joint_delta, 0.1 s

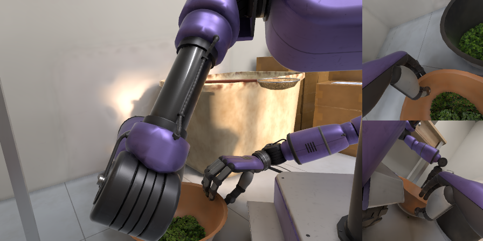R joints 68 -8 -98 57 -36 45 68, 371 390 126, -38 55 -74, -39 63 67, 51, tips 26 42 217, 37 119 219, 7 119 219, -22 118 213, -48 124 191. L joints -16 13 34 126 8 -87 73, 272 728 125, -5 -22 -97, 3 -97 22, 48, tips 26 -44 217, 37 -120 219, 7 -117 219, -22 -118 213, -48 -122 191. Torso joints 12. Camera -486 336 683, 94 21 -25, 20 -98 -6

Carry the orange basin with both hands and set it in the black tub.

R491501508502485491501494t500503500i500496500m500496500r500495500l500495500 L499496497496494508502493t500496500i500503500m500505500r500505500l500505500 T501
